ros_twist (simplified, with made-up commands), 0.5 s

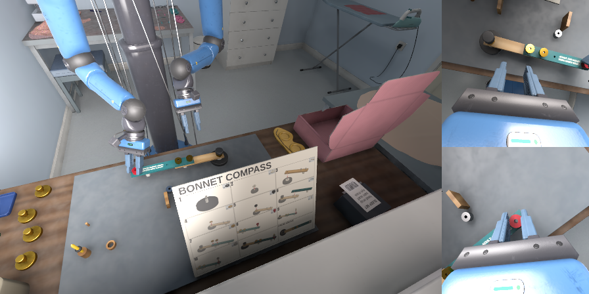R 343 -231 69, 37 -34 -87, -67 -74 0, 26. L 321 24 143, 49 -9 -87, -17 -98 0, 38. Base. Camera 855 -206 689, -54 38 -75, 53 85 4

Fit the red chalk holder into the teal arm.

right_twist: {linear: {x: 0.014, y: -0.003, z: 0.000}, angular: {x: 0.00, y: 0.00, z: 0.00}}
right_gripper: {position: 0.038}
left_twist: {linear: {x: 0.000, y: 0.000, z: 0.000}, angular: {x: 0.00, y: 0.00, z: 0.00}}
left_gripper: {position: 0.038}
cmd_vel: {linear: {x: 0.000, y: 0.000}, angular: {z: 0.000}}
